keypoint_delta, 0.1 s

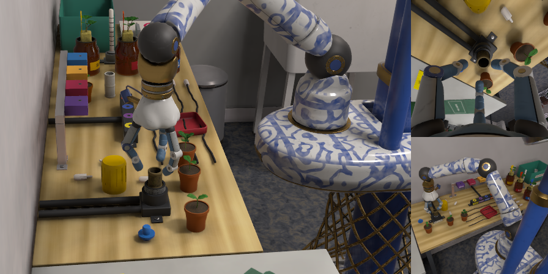R -68 643 1126, -1 100 -1, 96 1 29, 49, tips 0 -33 147, 28 17 147, -28 16 146. Camera 761, 2 46 89, 100 -5 0

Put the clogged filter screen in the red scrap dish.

R501503511496501499505499502t500500500i500500500m500500500
